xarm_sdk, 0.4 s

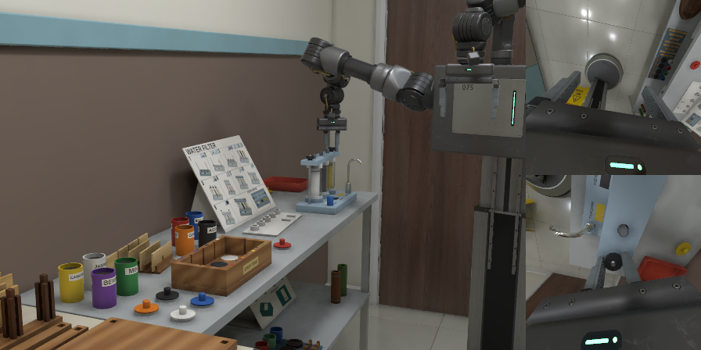R -65 -698 200, 0 0 -100, 73 -68 0, 29. L 452 81 407, 0 0 -100, 26 -97 0, 110. Base. Camera 1994 758 528, -74 -65 -17, -66 75 0
right.set_servo_cartesian([-64.5, -697.6, 199.8, -179.7, 0.1, 47.2])
right.set_gripper_position(227)
left.set_servo_cartesian([452.0, 80.6, 407.4, -179.8, -0.1, 15.0])
left.set_gripper_position(850)
base.move(0.0, 0.0, 0.0)

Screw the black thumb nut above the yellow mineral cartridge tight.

right.set_servo_cartesian([-64.4, -698.0, 199.7, -179.7, 0.1, 39.7])
right.set_gripper_position(165)
left.set_servo_cartesian([452.1, 80.5, 407.4, -179.8, -0.1, 15.0])
